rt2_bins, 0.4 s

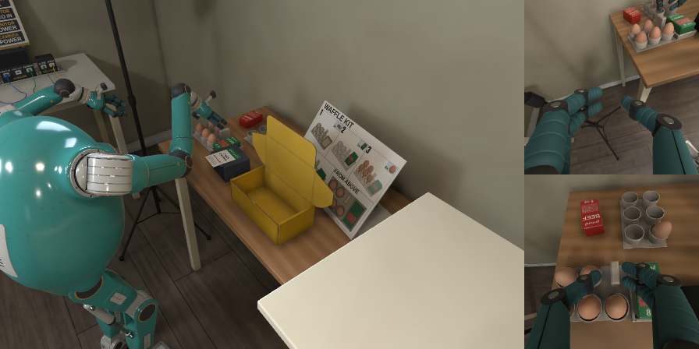R 664 -64 102, 61 -21 -77, -34 -94 -1, 28, tips 0 -23 145, 12 22 147, -12 22 147. L 465 291 140, 71 -33 -62, -56 -80 -21, 26, tips 0 22 145, 12 -21 147, -12 -21 146. Base. Camera -367 -987 916, 64 44 -62, 56 -83 0

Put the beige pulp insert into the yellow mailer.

0 132 126 117 128 128 128 198 128 128 128 128 128 128 128 128 128 128 128 128 128 128 128 203 128 128 128 128 128 128 128 128 128 128 128 128
